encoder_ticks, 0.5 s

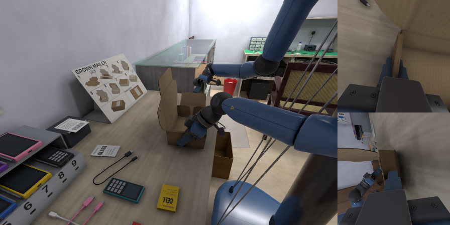R joints 33 5 76 61 -101 -27, 448 -225 896, 24 87 -43, 7 -46 -88, 0. L joints -33 -17 104 -27 -61 50, 412 105 846, 58 9 -81, 16 -99 0, 13. Torso joints 777. Base. Camera 266 567 1266, 34 -79 -51, -93 -37 -3
2421,2101,2911,2745,900,1738,0,1673,1851,3226,1741,1356,2615,13,777,0,0,2048

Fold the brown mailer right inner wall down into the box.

2391,2094,2880,2799,913,1749,66,1659,1854,3213,1713,1357,2635,6,777,0,0,2048
